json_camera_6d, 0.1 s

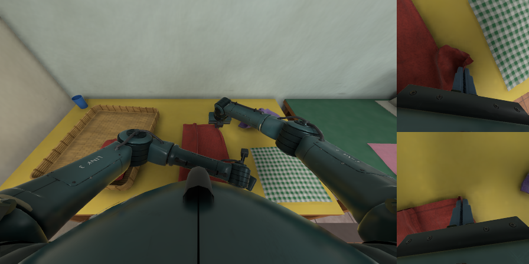R 108 -36 776, 0 37 93, 100 1 0, 3. L 175 192 575, 29 32 90, 81 43 -41, 2. Base. Head 0 50. Camera 589, 0 -64 -77
{"right": {"position": [0.108, -0.036, 0.776], "rotation": [0.009, -0.931, 0.365, 1.000, 0.009, -0.003], "gripper": 0.003}, "left": {"position": [0.175, 0.192, 0.575], "rotation": [0.515, -0.847, 0.132, 0.805, 0.426, -0.413], "gripper": 0.002}, "base": [0.000, 0.000, 0.000], "head": [0.000, 0.873]}

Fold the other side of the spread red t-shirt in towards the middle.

{"right": {"position": [0.106, -0.041, 0.770], "rotation": [0.010, -0.935, 0.354, 1.000, 0.009, -0.003], "gripper": 0.003}, "left": {"position": [0.166, 0.177, 0.556], "rotation": [0.410, -0.896, 0.170, 0.861, 0.318, -0.396], "gripper": 0.003}, "base": [0.000, 0.000, 0.000], "head": [0.000, 0.873]}
